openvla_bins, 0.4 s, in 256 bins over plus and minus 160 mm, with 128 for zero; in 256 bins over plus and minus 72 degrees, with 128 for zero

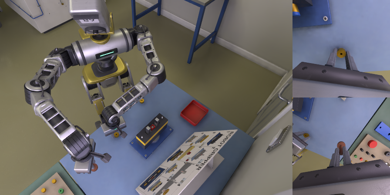R -215 262 760, 0 58 81, -1 81 -58, 11. L -158 194 1020, 0 58 82, -88 38 -27, 27. Base. Camera 965, 0 -58 -81

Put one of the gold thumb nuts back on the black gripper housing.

128 128 128 128 128 128 14 129 120 116 128 127 127 32 128 128 128
